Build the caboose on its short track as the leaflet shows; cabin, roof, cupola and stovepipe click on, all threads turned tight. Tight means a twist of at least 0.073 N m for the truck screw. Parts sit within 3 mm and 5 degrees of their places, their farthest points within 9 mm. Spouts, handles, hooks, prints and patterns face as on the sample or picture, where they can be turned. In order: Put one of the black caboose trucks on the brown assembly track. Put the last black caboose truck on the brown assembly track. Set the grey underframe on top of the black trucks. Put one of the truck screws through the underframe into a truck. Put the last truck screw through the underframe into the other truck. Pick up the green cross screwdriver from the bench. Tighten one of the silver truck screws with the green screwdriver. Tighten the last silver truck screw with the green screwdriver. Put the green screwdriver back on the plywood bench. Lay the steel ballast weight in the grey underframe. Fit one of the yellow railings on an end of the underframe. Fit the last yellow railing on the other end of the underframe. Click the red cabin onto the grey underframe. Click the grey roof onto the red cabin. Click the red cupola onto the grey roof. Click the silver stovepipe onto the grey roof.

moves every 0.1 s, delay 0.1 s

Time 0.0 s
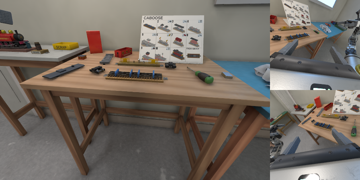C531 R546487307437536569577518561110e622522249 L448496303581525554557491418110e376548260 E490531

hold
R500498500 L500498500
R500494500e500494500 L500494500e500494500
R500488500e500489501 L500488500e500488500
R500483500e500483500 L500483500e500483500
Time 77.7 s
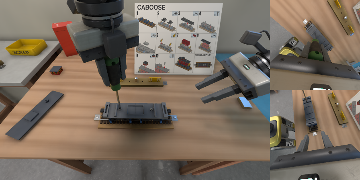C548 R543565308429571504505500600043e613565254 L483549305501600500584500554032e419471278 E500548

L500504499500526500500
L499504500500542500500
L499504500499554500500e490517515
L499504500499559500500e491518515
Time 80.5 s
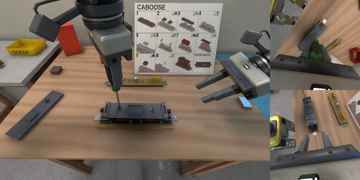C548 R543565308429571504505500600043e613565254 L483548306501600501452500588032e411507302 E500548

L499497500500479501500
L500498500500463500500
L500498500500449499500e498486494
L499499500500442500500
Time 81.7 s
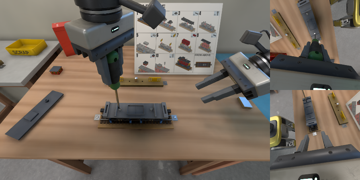C548 R543565308429571504505500600043e613565254 L482546305499600500452500412032e411492294 E500548

L500499499500441500500
L501498499500441500500
L501499499500441500500e504482487
L501499500501440500500
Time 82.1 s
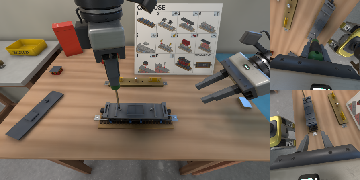C548 R543565308429571504505500600043e613565254 L482546305499600499536499407032e412485290 E500548

L501499500501441500500
L501499500500441500500
L500499500500441500500e508481484
L500499500500441500500
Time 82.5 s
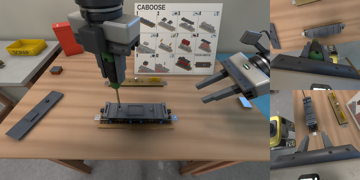C548 R543565308429571503505500600043e613565254 L483546305500600499598500478032e416476283 E500548

L501498500500443500500
L501499500500453500500
L500499501500466500500
L500499500500481500500e506493492
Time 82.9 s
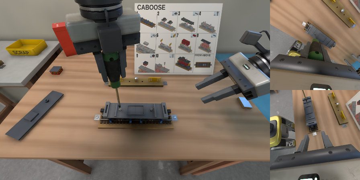C548 R543565308429571504505500600043e613565254 L483546305500600500591500541032e419471278 E500548

hold
L500500500
hold
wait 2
L500504500500498500500
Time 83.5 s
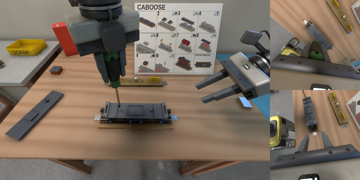C548 R543565308429571504505500600043e613565254 L483546305500600500586500551032e420469276 E500548

L500509500500496500500
L500511500
L500509500500501500500
L500505499500512500500
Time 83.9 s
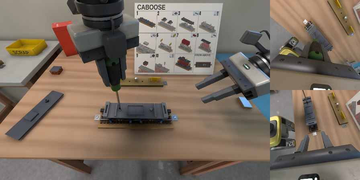C548 R543565308429571504505500600043e613565254 L483549305501600500585500553032e421469277 E500548

L500504499500526500500
L499504500500542500500
L499504500499554500500
L499504500499559500500e488519517
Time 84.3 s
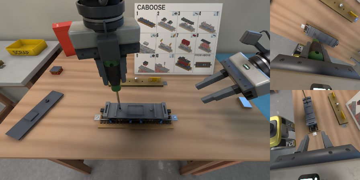C548 R543565308429571504505500600043e613565254 L483549305500600500599500511032e418472280 E500548

L499504499499560500500e490518515
L499504499499561500500e491519515
L499504499499561500500e491520515
L499504500498561500500e492521515
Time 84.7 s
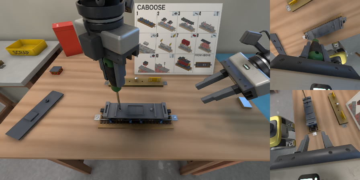C548 R543565308429571504505500600043e613565254 L482549305499600501572501431032e415480287 E500548

L499504500498561500500e493520513
L499504499499561500500e494520512
L498504499499561500500e495519512
L499504500498562501500e496519512
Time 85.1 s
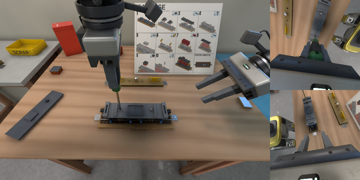C548 R543565308429571504505500600043e613565254 L482549305500600501493501400032e412487292 E500548

L499504500498562501500e498518511
L499504500499561501500e498518510
L499504500499561501500e498517509
L499504500499561501500e499517509
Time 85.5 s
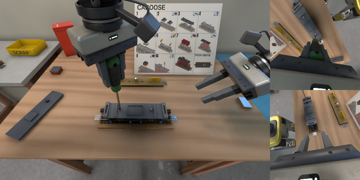C548 R543565308429571504505500600043e613565254 L482549306500600501412501453032e411496297 E500548

L499504500499561501500e500517508
L499504500499561501500e500517508
L499504500500561501500e501516507
L499504500500561501500e501515507
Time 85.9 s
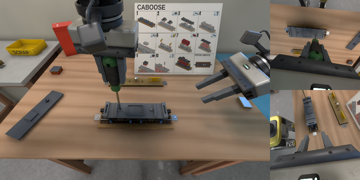C548 R543565308429571504505500600043e613565254 L483549306501600501404501527032e410500299 E500548

L499504500500559501500e501514506
L499504500500549501500
L499504500500535501500
L499503500500516501500
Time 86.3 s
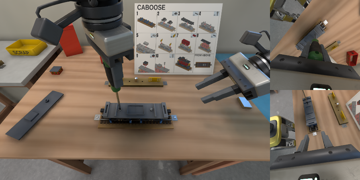C548 R543565308429571504505500600043e613565254 L483549306501600501454500589032e411507301 E500548

L499502500500500501500
L499498500500495501500
L499495500500495501500
L499495501500489501500
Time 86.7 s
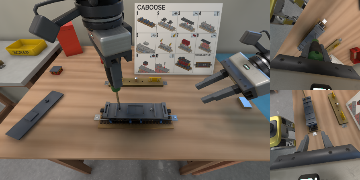C548 R543565308429571504505500600043e613565254 L483549306501600501452500588032e411506301 E500548

L500497500500479501500
L500498500500463500500e499488495
L500498500500449499500
L499499500500442500500
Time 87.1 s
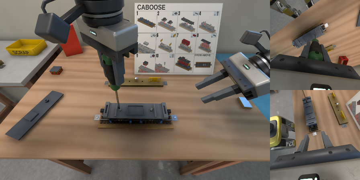C548 R543565308429571504505500600043e613565254 L482547306500600501415500553032e411502300 E500548

L499499500500441500500e499486493
L499499500500441500500
L499499499500441500500e499484491
L500499499500441500500
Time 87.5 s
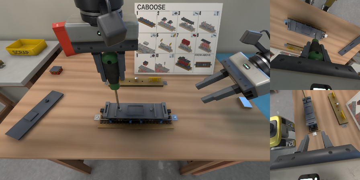C548 R543565308429571504505500600043e613565254 L482547306499600500402499480032e411497297 E500548

L500498500500441500500
L500499500500441500500e501484491
L500499499500441500500
L500499498500441500500
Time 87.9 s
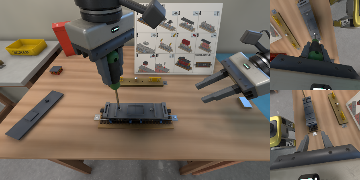C548 R543565308429571504505500600043e613565254 L482547305499600500462499407032e412489293 E500548

L500499499500441500500e503483488
L500499500500441500500
L501499500501441500500
L501499499501441500500e506481487
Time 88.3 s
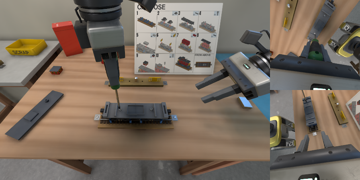C548 R543565308429571504505500600043e613565254 L482546305500600499546500411032e413482288 E500548

L501499499500441500500
L501499500500440500500e509481484
L500499501500440500500
L500498501500441500500
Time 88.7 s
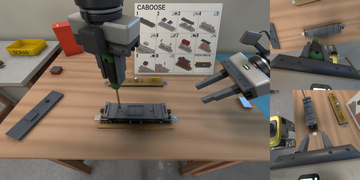C548 R543565308429571504505500600043e613565254 L483546305500600500595500468032e415476283 E500548

L501499500500443500500e512482483
L501499500500453500500
L500499500500466500500
L500499500500482500500e502498498
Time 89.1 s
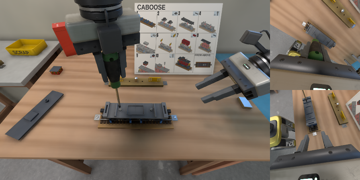C548 R543565308429571504505500600043e613565254 L483546305501600500589499546032e420468275 E500548

hold
L500500500500499500500
hold
hold
L500504500500496500500
